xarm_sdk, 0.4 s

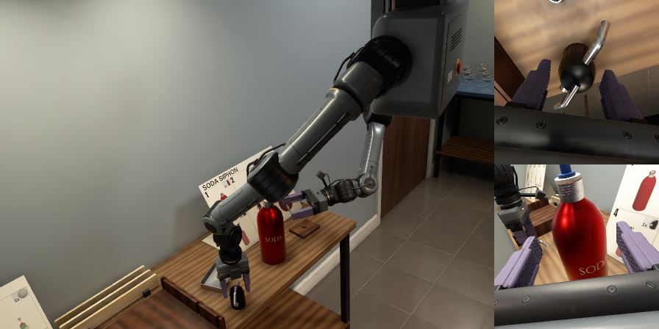R 368 118 978, 69 72 -9, 73 -69 0, 94. L 402 428 843, 0 0 -100, -65 -76 0, 63. Base. Camera -288 1211 1768, 54 -72 -43, -82 -56 -11
right.set_servo_cartesian([368.0, 117.7, 977.7, -179.7, -84.9, 46.2])
right.set_gripper_position(850)
left.set_servo_cartesian([402.1, 428.4, 843.2, -179.9, 0.2, -40.9])
left.set_gripper_position(567)
base.move(0.0, 0.0, 0.0)

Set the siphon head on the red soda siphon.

right.set_servo_cartesian([368.0, 117.5, 977.7, -180.7, -84.9, 47.2])
left.set_servo_cartesian([402.4, 427.9, 804.3, -179.8, 0.2, -40.9])
base.move(0.0, -0.1, 0.0)
